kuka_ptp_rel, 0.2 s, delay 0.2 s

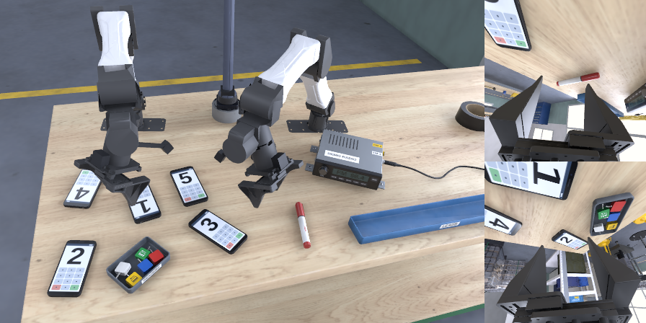R joints 10 23 79 62 110 48, 471 -253 113, 32 -29 -90, 65 76 -1, 75. L joints 35 38 63 75 118 81, 449 76 80, 32 35 -88, -73 68 0, 75. Camera 1097 -57 765, -74 8 -66, 6 100 6

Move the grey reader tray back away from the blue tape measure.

END
